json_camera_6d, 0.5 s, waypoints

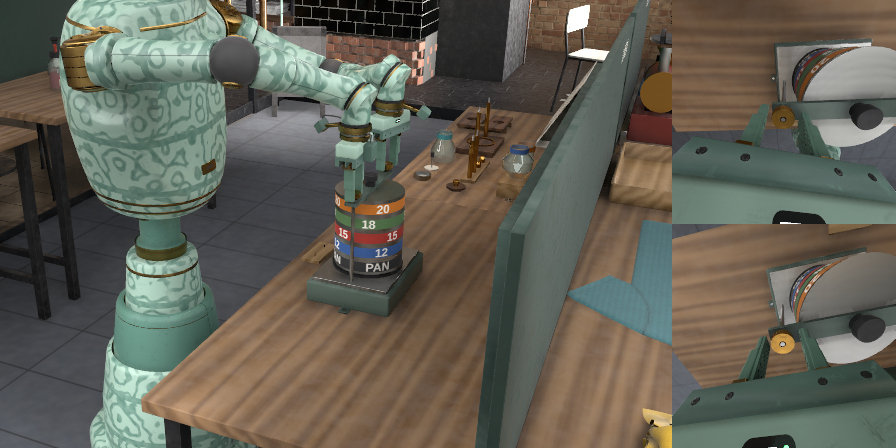R 38 -69 1720, -1 91 41, 35 -38 86, 42. L 120 -145 1894, -2 91 40, -62 31 -72, 42. Base. Camera 888, 2 -92 -39
{"right": {"position": [0.038, -0.069, 1.720], "rotation": [-0.936, -0.151, 0.317, 0.352, -0.377, 0.857], "gripper": 0.042}, "left": {"position": [0.120, -0.145, 1.894], "rotation": [0.786, 0.264, -0.559, -0.618, 0.306, -0.724], "gripper": 0.042}, "base": [0.000, 0.000, 0.000]}

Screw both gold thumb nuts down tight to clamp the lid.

{"right": {"position": [0.038, -0.068, 1.719], "rotation": [-0.715, 0.273, -0.643, -0.699, -0.296, 0.651], "gripper": 0.042}, "left": {"position": [0.120, -0.145, 1.894], "rotation": [0.894, -0.165, 0.416, 0.447, 0.364, -0.817], "gripper": 0.042}, "base": [0.000, 0.000, 0.000]}
